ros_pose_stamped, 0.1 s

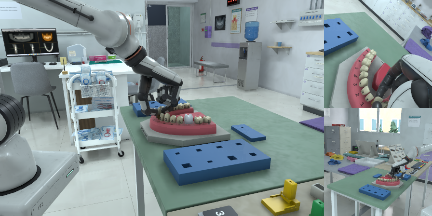R 476 172 62, 0 0 -100, 83 55 0, 0, tips 25 50 154, 26 79 156, 10 64 89, -15 61 79, -31 59 72. Base. Camera 571 -543 301, -12 95 -28, 99 12 -2
pose: {position: {x: 0.4756, y: 0.1716, z: 0.0623}, orientation: {x: 0.473, y: 0.881, z: 0.000, w: 0.000}}
gripper: {position: 0.0000}
thumb: {thumb_x: 0.0246, thumb_y: 0.0500, thumb_z: 0.1539}
index: {index_x: 0.0260, index_y: 0.0790, index_z: 0.1559}
middle: {middle_x: 0.0095, middle_y: 0.0636, middle_z: 0.0892}
ring: {ring_x: -0.0146, ring_y: 0.0612, ring_z: 0.0792}
little: {little_x: -0.0311, little_y: 0.0593, little_z: 0.0718}
base: {forward: 0.0000, left: 0.0000, turn_left: 0.000}

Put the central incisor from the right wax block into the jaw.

pose: {position: {x: 0.4757, y: 0.1714, z: 0.0497}, orientation: {x: 0.473, y: 0.881, z: 0.001, w: 0.001}}
thumb: {thumb_x: 0.0254, thumb_y: 0.0566, thumb_z: 0.1511}
index: {index_x: 0.0270, index_y: 0.0733, index_z: 0.1530}
middle: {middle_x: 0.0095, middle_y: 0.0630, middle_z: 0.0895}
ring: {ring_x: -0.0150, ring_y: 0.0617, ring_z: 0.0788}
little: {little_x: -0.0303, little_y: 0.0589, little_z: 0.0722}
